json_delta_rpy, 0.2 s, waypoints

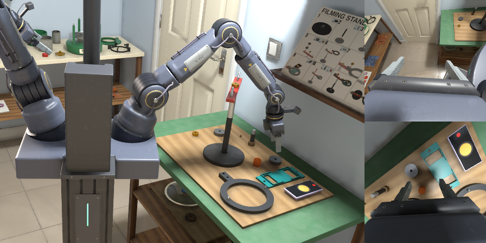R 91 -731 917, 2 -24 -97, -99 10 -4, 73. L 370 204 1194, 46 -61 -64, -87 -44 -20, 110. Base. Camera -1337 -54 1717, 88 -17 -44, -14 -98 10

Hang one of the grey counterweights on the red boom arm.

{"right": {"position": {"x": 33.0, "y": -18.2, "z": -35.0}, "rotation": {"roll": 0.2, "pitch": 1.1, "yaw": 7.5}}, "left": {"position": {"x": 0.1, "y": 0.0, "z": -0.1}}, "base": {"forward": 0.1, "left": -0.1, "turn_left": 0.0}}
